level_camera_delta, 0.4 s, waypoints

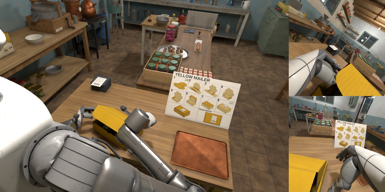R 14 695 617, -27 93 26, 73 3 68, 94, tips 10 -4 134, 25 106 136, 7 106 135, -11 107 131. L -235 760 770, 82 34 47, 50 0 -87, 1, tips 17 -41 133, 27 -59 137, 6 -58 135, -11 -56 130. Base. Camera 885, 3 63 78, 100 -5 0

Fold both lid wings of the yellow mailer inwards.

R486481530461471492500t500499500m500500500r500500500 L500501500500501500499t501488495i496513495m500502500r500500500 B500500500
